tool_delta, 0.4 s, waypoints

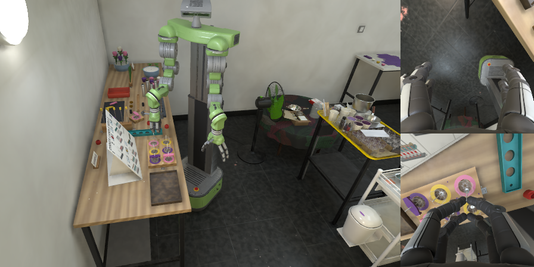R -256 989 1394, 0 100 1, 11 -1 99, 0, tips 18 -8 147, 18 7 147, -18 6 147, -18 -8 147. L 121 979 1162, 0 100 0, -81 0 59, 126, tips 18 74 147, 18 -74 147, -18 -74 147, -18 74 147. Base. Camera 1122, 2 58 81, 100 -4 0

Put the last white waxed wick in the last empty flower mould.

R503493504501500500500t500502499i500497499m500498499r500502499 L500500500 B500500500
